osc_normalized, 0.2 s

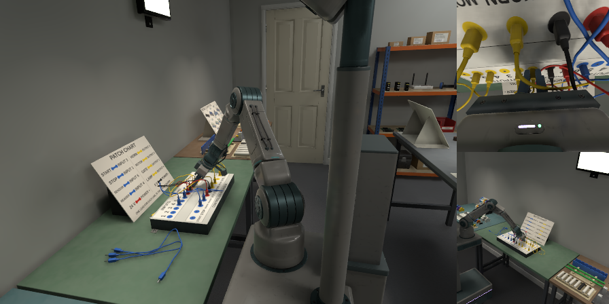R 514 -432 71, 59 3 -81, -6 100 0, 11. Base. Camera -12 678 639, 28 -90 -32, -96 -28 -5

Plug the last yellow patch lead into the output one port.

[-0.003, 0.004, 0.000, 0.003, -0.002, 0.003, 0.55, 0.000, 0.000, 0.000]
